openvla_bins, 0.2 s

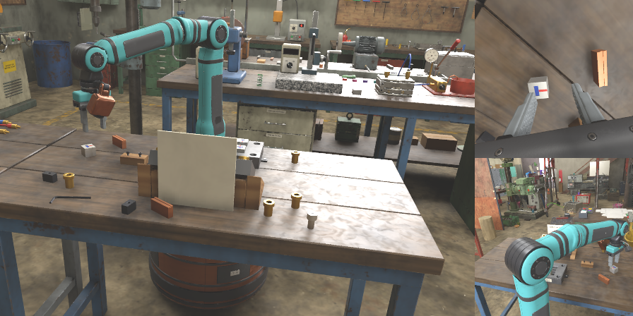R -473 -104 1389, -5 93 37, 69 -23 68, 52. Base. Camera 524, 5 -93 -36

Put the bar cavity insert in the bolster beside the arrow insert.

122 140 121 128 140 134 121 128 128 128
